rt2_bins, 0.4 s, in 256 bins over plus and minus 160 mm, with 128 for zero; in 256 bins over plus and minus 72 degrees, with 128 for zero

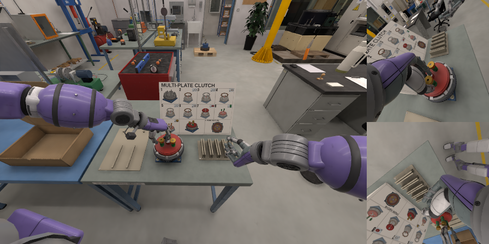R 410 -91 1020, 75 57 -33, -36 -6 -93, 14, tips 14 23 124, 24 50 125, 7 52 125, -10 43 56. L 390 201 984, -1 1 -100, -66 75 1, 28, tips 15 -25 125, 24 -68 126, 6 -68 125, -10 -40 66. Base. Head 14 45. Camera 83 19 1437, 69 17 -70, 24 -97 0

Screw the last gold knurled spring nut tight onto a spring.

0 128 128 128 128 128 128 219 128 128 128 128 128 128 128 128 128 128 128 128 128 128 128 128 128 177 181 128 128 128 128 128 128 128 128 128 128 128 128 128 128 128 128 128
